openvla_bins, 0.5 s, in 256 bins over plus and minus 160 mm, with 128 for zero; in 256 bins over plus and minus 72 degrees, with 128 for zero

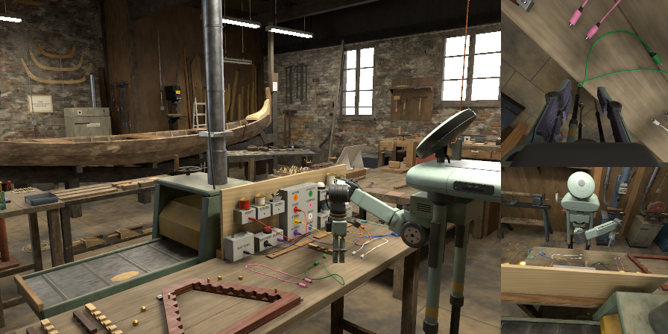R 334 341 1482, 1 99 16, 1 -16 99, 45. Base. Camera 698, -2 -99 -16

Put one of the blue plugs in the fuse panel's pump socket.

175 113 186 130 167 137 95 128 128 128
